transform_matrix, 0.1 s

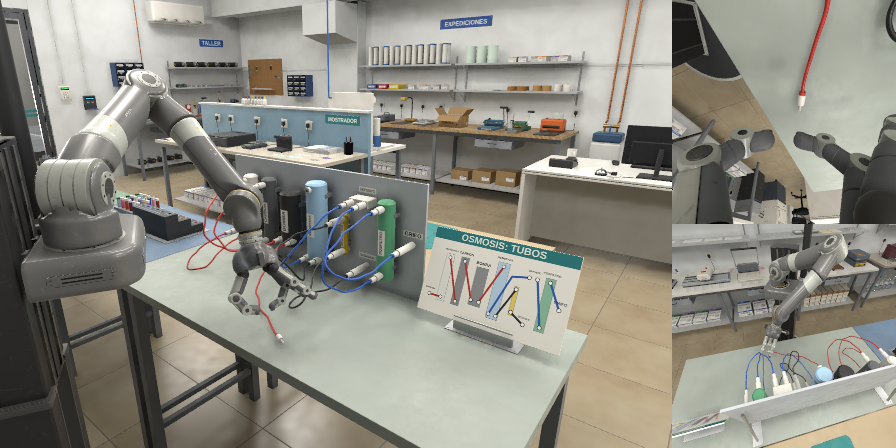R 423 20 97, 7 -32 -94, 99 12 3, 22, tips 0 -24 158, 30 125 157, 0 22 160, -30 125 157. Base. Camera 224 -1013 670, 34 89 -31, 93 -36 -1
matrix: -0.102 0.992 0.067 0.423 0.940 0.119 -0.321 0.020 -0.327 0.030 -0.945 0.097; gripper: 0.022; thumb: 0.000 -0.024 0.158; index: 0.030 0.125 0.157; middle: 0.000 0.022 0.160; ring: -0.030 0.125 0.157
base: 0.000 0.000 0.000

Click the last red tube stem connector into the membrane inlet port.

matrix: -0.069 0.995 0.076 0.455 0.943 0.090 -0.320 0.012 -0.325 0.050 -0.944 0.080
